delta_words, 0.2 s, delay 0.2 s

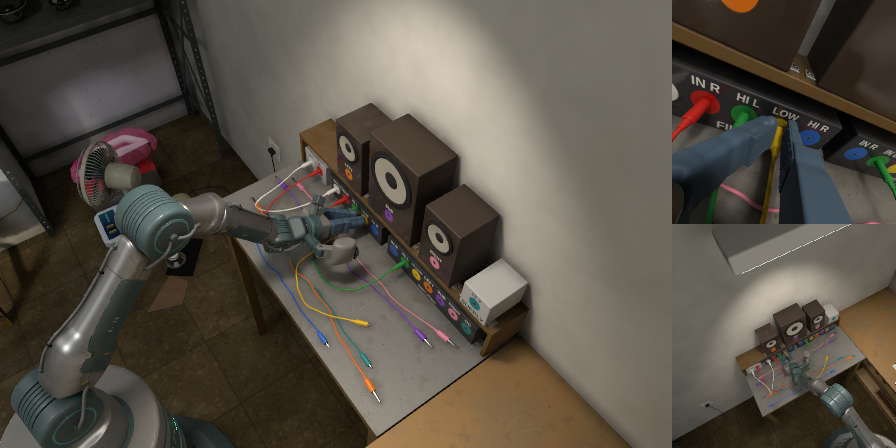R 27 1112 896, 82 37 43, 51 -14 -85, 10. Base. Camera 1167, -2 78 62, 100 3 0

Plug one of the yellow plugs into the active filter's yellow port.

R right 12 up 1 away 8 tipaway 0 close 9 B500500500
